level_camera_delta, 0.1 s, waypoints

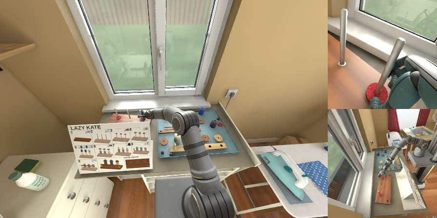R -177 668 581, -46 89 -3, -14 -4 99, 28, tips 13 12 91, 13 67 91, 5 37 62. Base. Camera 716, 0 69 72, 100 0 0

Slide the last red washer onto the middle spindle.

R550478497500500500501t500500500i500500501m500500500 B500499500
